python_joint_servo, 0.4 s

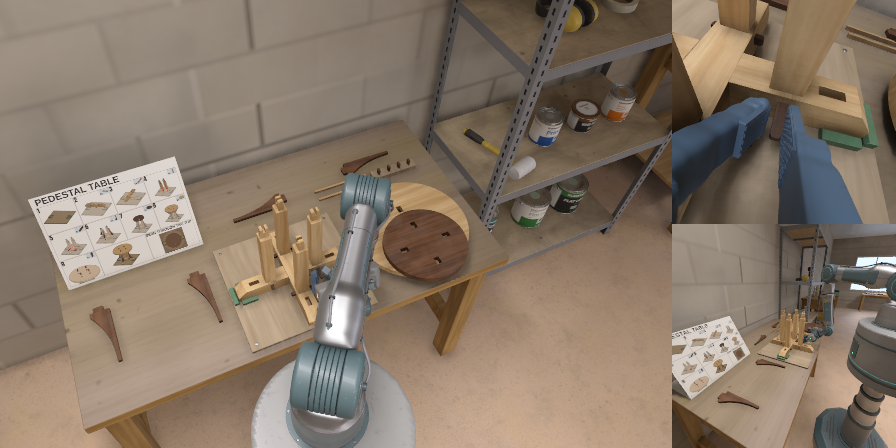R joints 37 77 117 149 70 -9, 520 -219 782, 84 -3 -54, -3 -100 0, 15. Torso joints 314. Base. Camera -342 190 2247, 55 -29 -79, -44 -90 2
arm.servo_j([0.649, 1.351, 2.042, 2.593, 1.214, -0.150])
arm.gripper.move(0.015)
torso.move(0.314)
base.move(0.000, 0.000, 0.000)

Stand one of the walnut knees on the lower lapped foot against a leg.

arm.servo_j([0.719, 1.356, 2.102, 2.541, 1.247, -0.211])
